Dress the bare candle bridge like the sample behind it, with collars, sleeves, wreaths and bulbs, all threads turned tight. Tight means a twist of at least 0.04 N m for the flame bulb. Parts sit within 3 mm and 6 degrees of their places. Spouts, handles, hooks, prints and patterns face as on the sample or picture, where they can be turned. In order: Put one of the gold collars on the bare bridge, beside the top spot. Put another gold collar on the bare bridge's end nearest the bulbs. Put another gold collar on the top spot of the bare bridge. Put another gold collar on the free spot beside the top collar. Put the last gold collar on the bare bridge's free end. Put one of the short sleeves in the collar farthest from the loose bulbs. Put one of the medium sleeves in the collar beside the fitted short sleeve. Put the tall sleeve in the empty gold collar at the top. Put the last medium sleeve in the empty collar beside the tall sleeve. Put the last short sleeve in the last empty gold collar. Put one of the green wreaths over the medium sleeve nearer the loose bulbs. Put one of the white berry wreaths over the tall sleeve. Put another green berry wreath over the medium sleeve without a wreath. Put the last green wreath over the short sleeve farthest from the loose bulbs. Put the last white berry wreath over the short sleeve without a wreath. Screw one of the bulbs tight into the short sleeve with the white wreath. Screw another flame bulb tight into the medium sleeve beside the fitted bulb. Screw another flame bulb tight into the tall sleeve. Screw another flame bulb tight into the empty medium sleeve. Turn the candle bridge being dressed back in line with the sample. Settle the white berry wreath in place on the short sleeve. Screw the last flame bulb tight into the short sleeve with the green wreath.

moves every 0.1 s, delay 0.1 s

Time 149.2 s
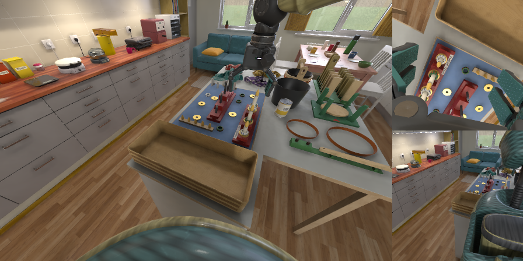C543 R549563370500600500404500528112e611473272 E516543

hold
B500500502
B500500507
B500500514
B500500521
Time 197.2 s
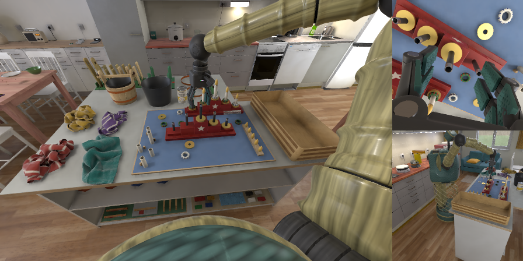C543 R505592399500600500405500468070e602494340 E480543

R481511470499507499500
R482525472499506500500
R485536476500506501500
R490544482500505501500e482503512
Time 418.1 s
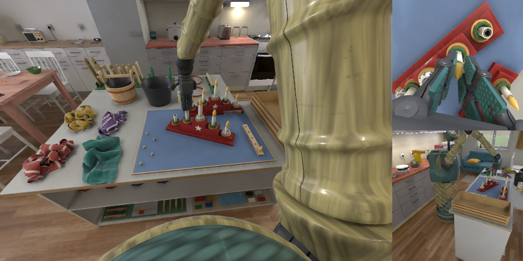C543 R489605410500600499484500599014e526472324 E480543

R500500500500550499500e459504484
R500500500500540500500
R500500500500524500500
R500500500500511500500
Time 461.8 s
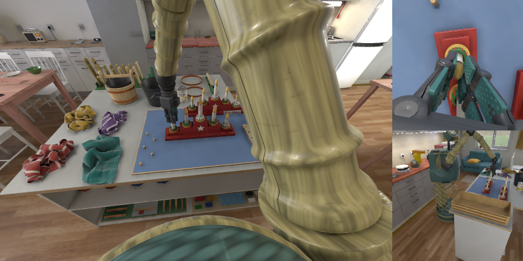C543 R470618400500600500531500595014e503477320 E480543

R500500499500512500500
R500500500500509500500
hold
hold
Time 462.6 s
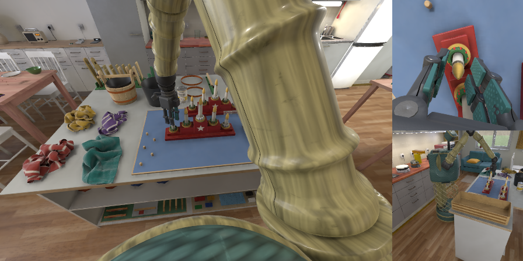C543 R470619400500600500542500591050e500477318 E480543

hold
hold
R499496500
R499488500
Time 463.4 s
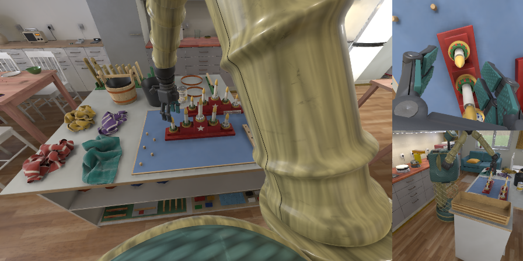C543 R470608398500600500541500591070e502474313 E480543

R503472475500497500500e513481472
R504474467499497500500e514481468
R504476461499496500500e514481463
R505476456500496499500e514481459
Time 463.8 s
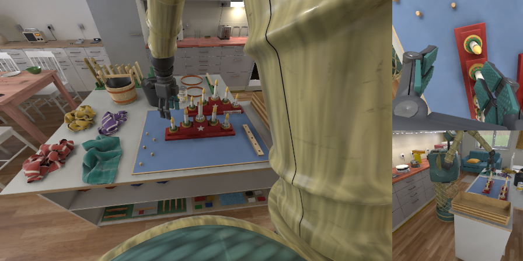C543 R471596386500600500536500593070e507465300 E480543

R505477455500496499500e515482458
R505477458499497500500e521483463
R503482465499497500500e521487471
R503487475e522491483
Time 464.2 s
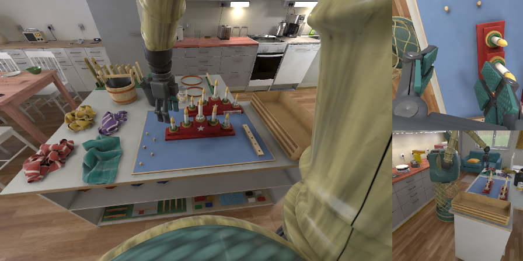C543 R473586368500600501531499595070e514458283 E480543

R501492485e520494495
hold
hold
hold
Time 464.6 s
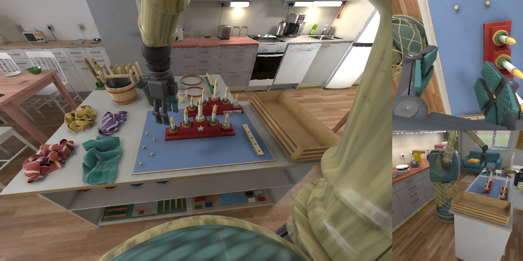C543 R474584363500600501530499595070e521455278 E480543

hold
hold
hold
hold
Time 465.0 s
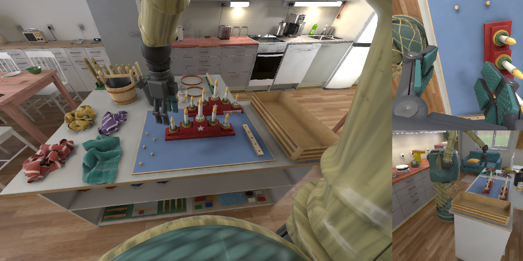C543 R474584363500600500530500595070e521455278 E480543

hold
R500500499
hold
hold
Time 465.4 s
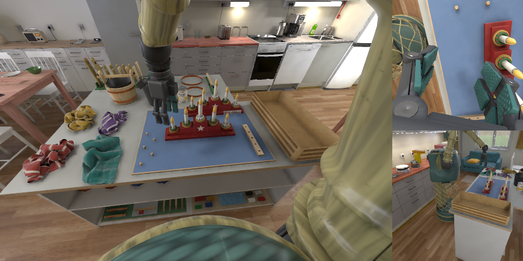C543 R474584363500600500530500595070e521455278 E480543

hold
hold
hold
hold
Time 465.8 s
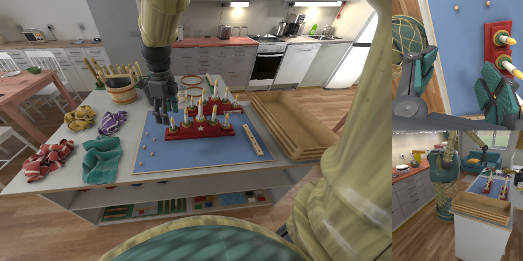C543 R474584363500600500530500595070e522455278 E480543

done
